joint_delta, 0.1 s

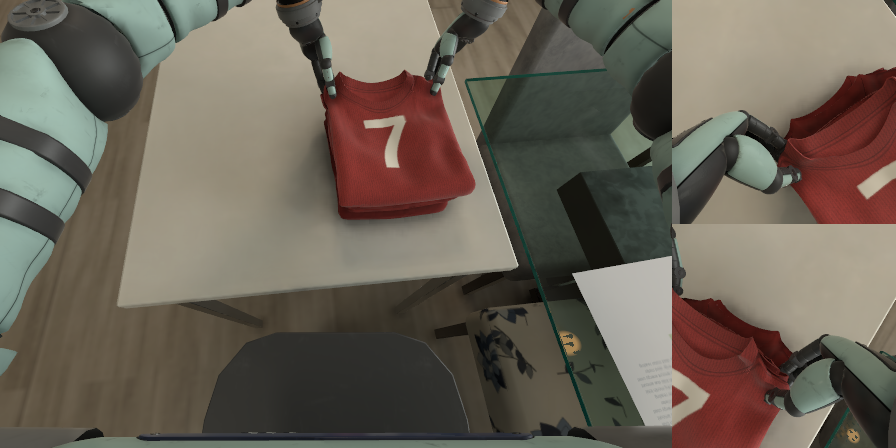R joints 89 41 -65 47 141 -115 70, 596 -168 87, -75 28 -60, 64 9 -76, 8, tips 14 29 104, 18 49 106, 3 49 105. L joints 98 23 -75 41 138 -105 88, 591 5 87, -71 -34 -62, -63 -9 77, 8, tips 10 -28 104, 18 -48 105, 3 -51 105. Torso joints 168. Base. Head 0 54. Camera 179 -1 477, 39 0 -92, 0 -100 0

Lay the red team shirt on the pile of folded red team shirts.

R499509500517504499509533t499484500i500518499m500516499 L501506500513503499509534t503516500i500481499m500484499 B500500500
